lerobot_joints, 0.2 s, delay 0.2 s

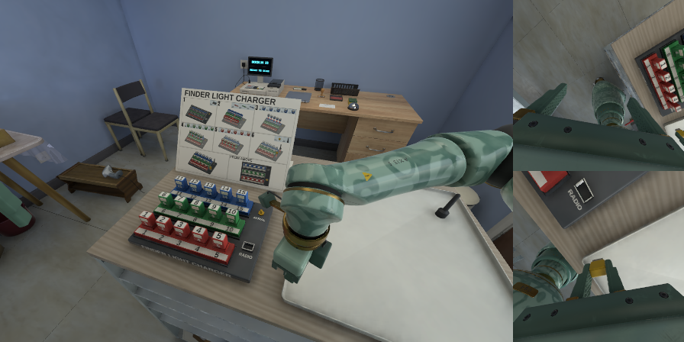R joints 104 34 -98 131 -122 100 18, 348 -105 74, 0 0 -100, 75 -67 0, 25. L joints -10 108 37 119 153 -119 99, 379 377 232, 0 0 -100, 34 -94 0, 110. Torso joints 282. Base. Head -7 39. Camera 174 -10 469, 78 -9 -62, -11 -99 0
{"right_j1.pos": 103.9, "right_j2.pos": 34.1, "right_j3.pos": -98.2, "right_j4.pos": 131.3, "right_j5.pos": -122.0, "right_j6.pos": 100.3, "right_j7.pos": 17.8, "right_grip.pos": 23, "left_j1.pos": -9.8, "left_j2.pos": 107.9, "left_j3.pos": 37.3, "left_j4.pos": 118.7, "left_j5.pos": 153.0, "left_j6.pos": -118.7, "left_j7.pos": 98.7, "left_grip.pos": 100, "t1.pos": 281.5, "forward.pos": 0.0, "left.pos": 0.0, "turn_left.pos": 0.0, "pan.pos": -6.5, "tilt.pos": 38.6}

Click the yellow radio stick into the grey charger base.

{"right_j1.pos": 101.0, "right_j2.pos": 25.9, "right_j3.pos": -91.7, "right_j4.pos": 118.5, "right_j5.pos": -123.7, "right_j6.pos": 107.3, "right_j7.pos": 50.5, "right_grip.pos": 0, "left_j1.pos": -9.8, "left_j2.pos": 107.8, "left_j3.pos": 37.3, "left_j4.pos": 118.7, "left_j5.pos": 153.1, "left_j6.pos": -118.7, "left_j7.pos": 98.7, "left_grip.pos": 100, "t1.pos": 281.4, "forward.pos": 0.0, "left.pos": -0.2, "turn_left.pos": 0.0, "pan.pos": -6.5, "tilt.pos": 38.6}
